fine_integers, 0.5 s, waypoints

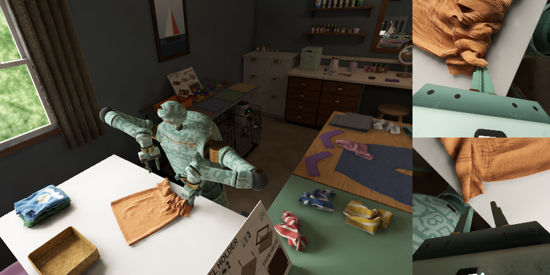R 360 -55 102, 0 12 -99, 87 -49 -6, 42. L 395 235 31, 6 -18 -98, -100 -1 -5, 2. Base. Camera 1071 877 920, -69 -53 -49, -58 81 -6
36025,-5528,10215,-26259,-15216,-1000,4163,39528,23545,3143,21569,-21492,2509,232,0,0,0

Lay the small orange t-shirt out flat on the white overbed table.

32942,271,4196,-26976,-15910,-255,3669,39526,23620,3111,21554,-21478,2508,5,-1,15,-1
